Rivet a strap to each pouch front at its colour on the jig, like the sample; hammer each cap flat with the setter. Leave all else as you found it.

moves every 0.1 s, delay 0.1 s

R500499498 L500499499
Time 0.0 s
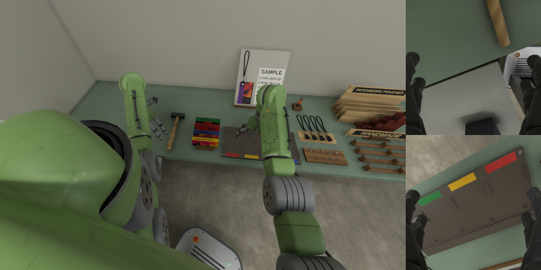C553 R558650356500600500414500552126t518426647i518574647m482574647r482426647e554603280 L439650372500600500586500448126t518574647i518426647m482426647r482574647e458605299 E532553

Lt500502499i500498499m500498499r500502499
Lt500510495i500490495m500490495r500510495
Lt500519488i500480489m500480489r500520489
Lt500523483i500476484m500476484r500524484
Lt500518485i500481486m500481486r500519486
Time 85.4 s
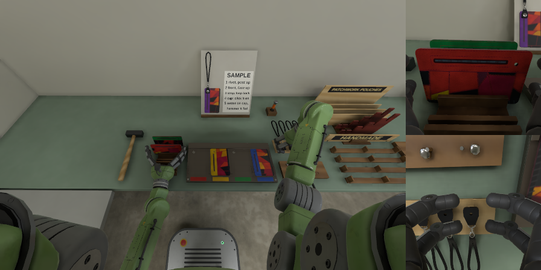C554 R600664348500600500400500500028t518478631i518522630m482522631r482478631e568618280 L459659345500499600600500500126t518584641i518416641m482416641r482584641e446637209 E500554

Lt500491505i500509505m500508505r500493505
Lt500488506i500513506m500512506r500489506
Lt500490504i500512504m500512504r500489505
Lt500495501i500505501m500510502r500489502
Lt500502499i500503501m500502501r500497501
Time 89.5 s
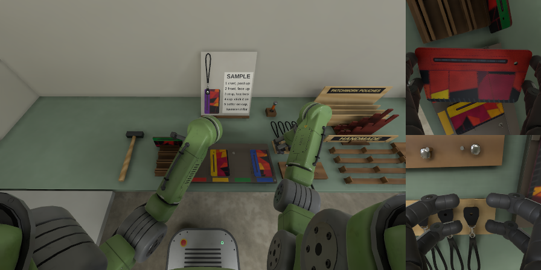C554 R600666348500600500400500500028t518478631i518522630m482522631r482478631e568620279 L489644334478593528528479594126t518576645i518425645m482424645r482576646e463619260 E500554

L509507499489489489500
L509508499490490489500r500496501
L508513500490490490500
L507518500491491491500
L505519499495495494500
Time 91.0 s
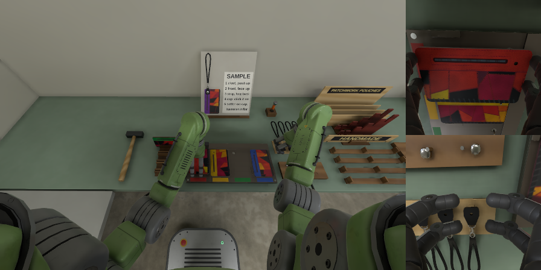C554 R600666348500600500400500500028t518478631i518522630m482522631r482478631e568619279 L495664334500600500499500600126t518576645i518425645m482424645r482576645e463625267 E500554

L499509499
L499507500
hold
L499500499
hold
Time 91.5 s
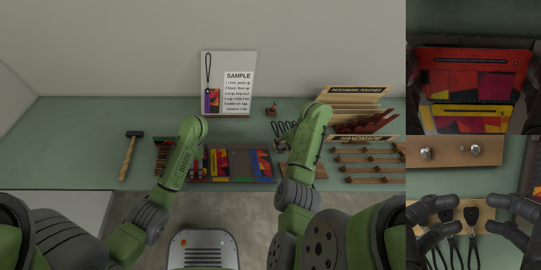C554 R600665348500600500400500500028t518478631i518522630m482522631r482478631e568619279 L494668334500600501499499600126t518576645i518425645m482424645r482576645e463627266 E500554

hold
Li500503501m500502501r500497501
Lt500499500i500501500m500501500r500499500
Lt500501500i500499500m500499500r500501500
Lt500502500i500499500m500499499r500502499
Lt500502500i500498500m500498499r500502499
Lt500504498i500496498m500497498r500503498
Lt500505497i500495497m500494497r500505497
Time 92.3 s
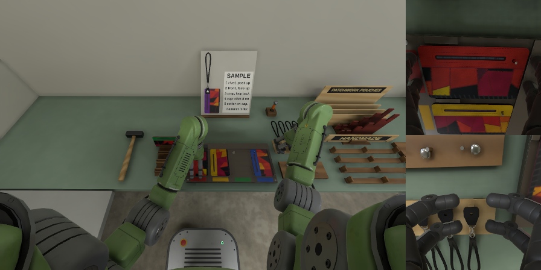C554 R600665348500600500400500500028t518478631i518522630m482522631r482478631e568619279 L494668334500600501499499600126t518578645i518423645m482423645r482577644e463627266 E500554

Lt500503498m500496498r500504498
Li500498499m500499500r500501500
hold
L499498499i500501500m500501500
L499490499t500499500i500501500
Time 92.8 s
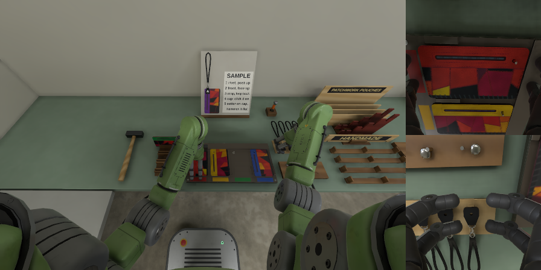C554 R600665348500600500400500500028t518478631i518522630m482522631r482478631e568619279 L494668334500600501499499600126t518582642i518418642m482419643r482581643e463627266 E500554

L499480499501501501500t500501499i500499499m500498499r500502499
Re500501501 L498470499502502502500t500502498i500497498m500496498r500503498e502477500
L497465499504504504500
L494471499507507507500
L492480499508509509500t500501500
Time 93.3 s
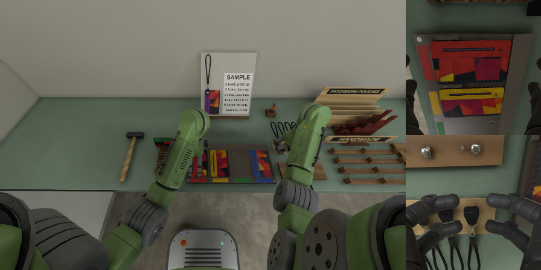C554 R600667348500600500400500500028t518478631i518522630m482522631r482478631e568621279 L493656334496600506504494600126t518583641i518417641m482416641r482583641e463621266 E500554

L492485499509510510500
L492490499510510511500
L492493499511510511500
L491493499511510510500
L491493499510510510500
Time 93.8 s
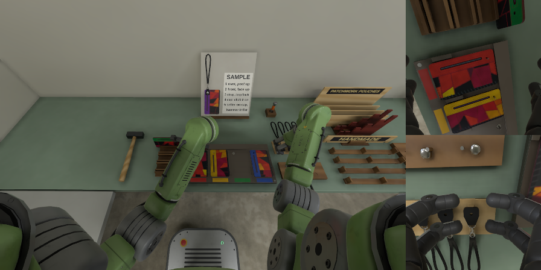C554 R600667348500600500400500500028t518478631i518522630m482522631r482478631e568621279 L488649335480594527525479594126t518584641i518416641m482416641r482584641e462619259 E500554

L491492499510510511500
L491492499510510511500
L491493499510510510500
L491493499511510510500
L491493499511510511500
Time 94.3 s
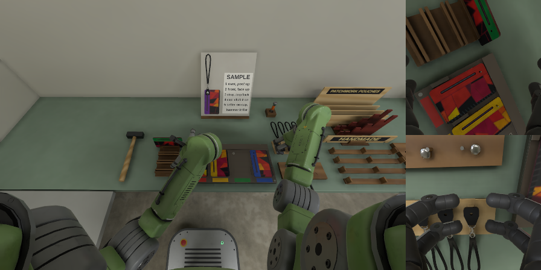C554 R600667348500600500400500500028t518478631i518522630m482522631r482478631e568621280 L484645336470582549548469582126t518584641i518416641m482416641r482584641e458623251 E500554

L491493500510510511500
L491494500510510510500
L490496500511510510500
L489497501511511510500
L489497501511510511500
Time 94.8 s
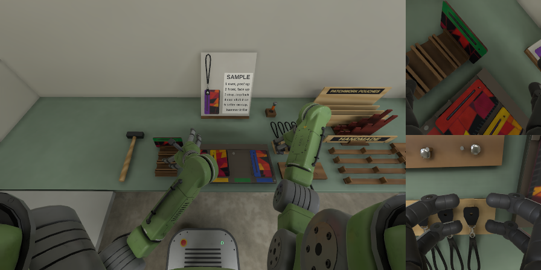C554 R600667348500600500400500500028t518478631i518522630m482522631r482478631e568621280 L479642337467564570569466564126t518584641i518416641m482416641r482584641e450627241 E500554

L489499502511510511500
L488501503510510510500
L487502503510510510500
L487503504511510510500
L487505505511511510500
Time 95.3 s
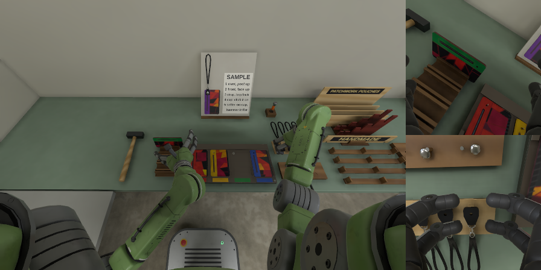C554 R600667348500600500400500500028t518478631i518522630m482522631r482478631e568621280 L473641339471542586586471543126t518584641i518416641m482416641r482584641e440629231 E500554

L487506505511511511500
L486506505511510511500
L486507506511510510500
L486507506511511510500
L486507506511511511500
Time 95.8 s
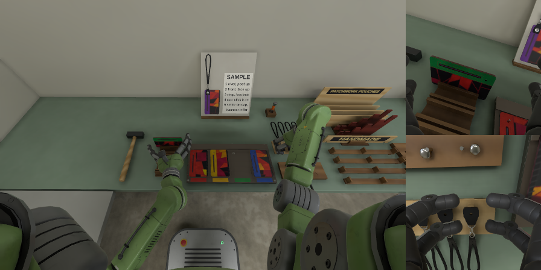C554 R600667348500600500400500500028t518478631i518522630m482522631r482478631e568621280 L465644343483520597597483520126t518584641i518416641m482416641r482584641e436629218 E500554

L487507506511510511500
L488511508511509509500
L490516509509509508500
L494518508504506505500
L498517506501503502500
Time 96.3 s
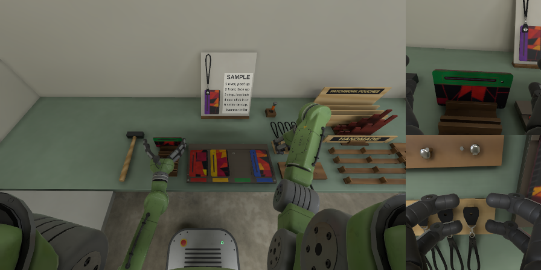C554 R600667348500600500400500500028t518478631i518522630m482522631r482478631e568621280 L459650348498500600600499502126t518584641i518416641m482416641r482584641e445635211 E500554

L499510503
L499503500
hold
hold
hold
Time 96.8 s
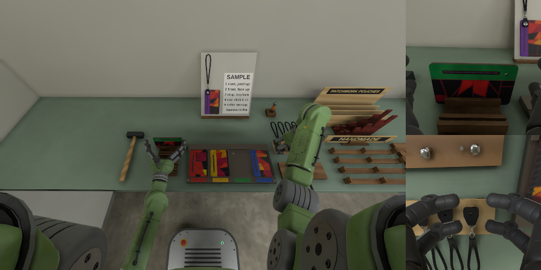C554 R600667348500600500400500500028t518478631i518522630m482522631r482478631e568621280 L459654349500500600600500500126t518584641i518416641m482416641r482584641e448639212 E500554

hold
L500504505
L500508510501499500500
L500511512
L500513511501500500500
L499513508
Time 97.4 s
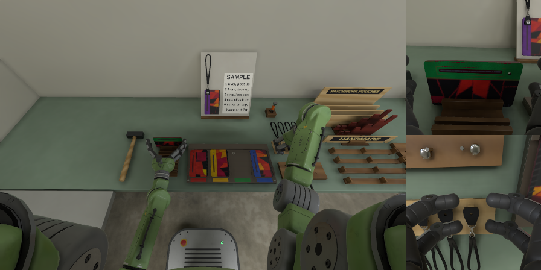C554 R600667348500600500400500500028t518478631i518522630m482522631r482478631e568621280 L459657353499499600600500501126t518584641i518416641m482416641r482584641e448641216 E500554

L499511504
L499505501
hold
hold
L500500499t500496502i500502501m500504502r500497502
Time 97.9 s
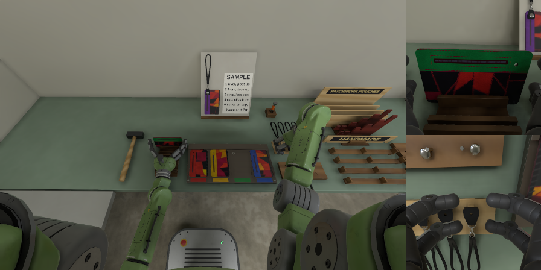C554 R600667348500600500400500500028t518478631i518522630m482522631r482478631e568621280 L459662356499499600600500501126t518584641i518416641m482416641r482584641e449642219 E500554

Lt500491505i500508505m500509505r500491505
Lt500488506i500511506m500513506r500487506
Lt500490504i500511505m500511504r500488504
Lt500495501i500510502m500505501r500491501
Lt500503498i500503501m500504501r500498501
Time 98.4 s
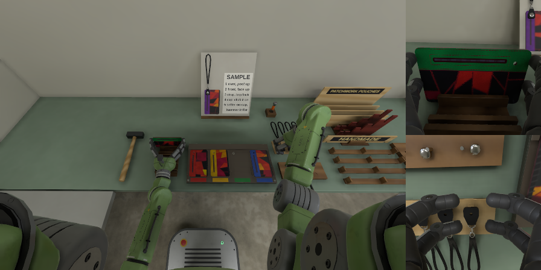C554 R600667348500600500400500500028t518478631i518522630m482522631r482478631e568621280 L459662356499499600600500501126t518575646i518424645m482424645r482575645e449642219 E500554

Lt500501499i500505502m500507503r500496502
Lm500506503r500495503
Lt500498501i500503502m500504502
Li500502501
hold
L500498500
L500489500
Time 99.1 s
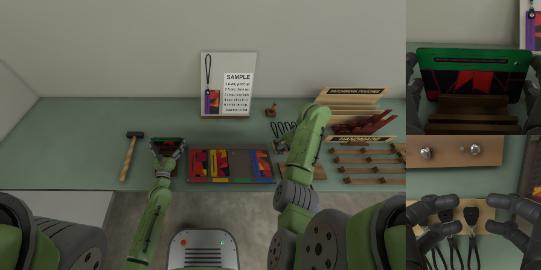C554 R600667348500600500400500500028t518478631i518522630m482522631r482478631e568621280 L459662356499499600600500501126t518576644i518425645m482425645r482576645e449642219 E500554

L500478499
L501469499
L503463498500499499500
L510464496498496497500
L516468494495494494500
